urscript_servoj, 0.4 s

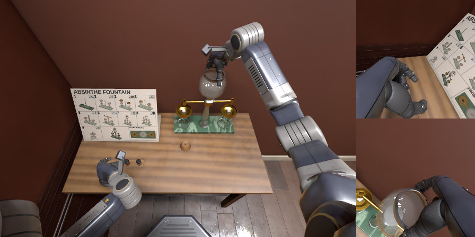R joints 21 63 -45 69 36 -80 13, 659 -149 388, -1 -1 -100, 98 21 -1, 96, tips 15 -11 123, 24 104 125, 6 105 125, -10 40 66, -21 39 59. L joints -56 -29 17 107 -48 -80 156, 372 262 175, 71 0 -71, 0 -100 0, 26, tips 15 -18 124, 15 -75 126, 6 -44 74, -10 -40 66, -22 -39 60. Torso joints 803. Base. Head 0 54. Camera 106 0 835, 59 0 -81, 0 -100 0
servoj([0.3662, 1.1043, -0.7915, 1.2086, 0.6288, -1.3934, 0.2247]) # right
rq_move(0) # right
set_thumb([0.015, -0.011, 0.123]) # right
set_index([0.024, 0.104, 0.125]) # right
set_middle([0.006, 0.105, 0.125]) # right
set_ring([-0.010, 0.040, 0.066]) # right
set_little([-0.021, 0.039, 0.059]) # right
servoj([-0.9757, -0.5060, 0.2981, 1.8618, -0.8391, -1.4015, 2.7228]) # left
rq_move(186) # left
set_thumb([0.015, -0.018, 0.124]) # left
set_index([0.015, -0.075, 0.126]) # left
set_middle([0.006, -0.044, 0.074]) # left
set_ring([-0.010, -0.040, 0.066]) # left
set_little([-0.022, -0.039, 0.060]) # left
set_torso([0.803])
set_base([0.000, 0.000, 0.0000])
set_head([0.0020, 0.9414])

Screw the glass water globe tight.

servoj([0.3395, 1.2447, -0.7033, 0.8045, 1.1808, -1.4435, -0.8312]) # right
set_thumb([0.015, -0.006, 0.124]) # right
set_index([0.024, 0.101, 0.125]) # right
set_middle([0.006, 0.102, 0.125]) # right
servoj([-0.9754, -0.5065, 0.2989, 1.8643, -0.8383, -1.4025, 2.7209]) # left
rq_move(187) # left
set_middle([0.007, -0.044, 0.074]) # left
set_little([-0.021, -0.039, 0.060]) # left
set_base([0.000, 0.000, -0.0001])
set_head([0.0045, 0.9407])
